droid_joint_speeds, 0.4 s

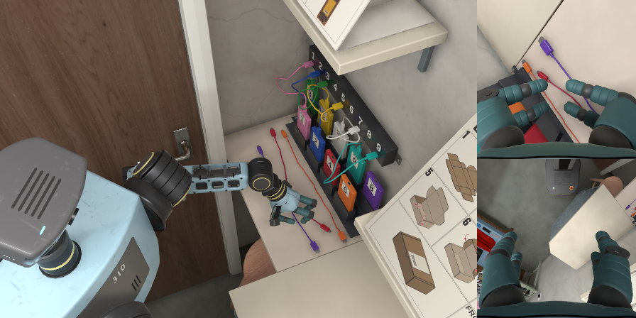R joints 150 29 -103 96 144 -103 -23, 330 -82 565, 0 0 -100, 0 100 0, 112, tips 19 -66 131, 19 66 131, -19 66 131, -19 -66 131. L joints -42 10 44 117 45 -59 -25, 268 512 51, 51 14 -85, -84 -15 -53, 21, tips 19 19 109, 19 -19 109, -19 -18 109, -19 18 109. Torso joints 850. Base. Camera 502 -124 1240, -34 50 -80, 87 49 -6

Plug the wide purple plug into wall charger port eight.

[0.00, 0.00, 0.00, 0.00, 0.00, 0.00, 0.00, 0.00, 0.000, 0.000, 0.000, 0.000, 0.000, 0.000, 0.000, 0.000, 0.000, 0.000, 0.000, 0.000, 0.74, 0.28, -0.37, -0.31, -0.61, -1.11, 1.51, 0.80, 0.000, 0.000, 0.000, 0.000, 0.000, 0.000, 0.000, 0.000, 0.000, 0.000, 0.000, 0.000, 0.000, 0.000, 0.000, 0.000]
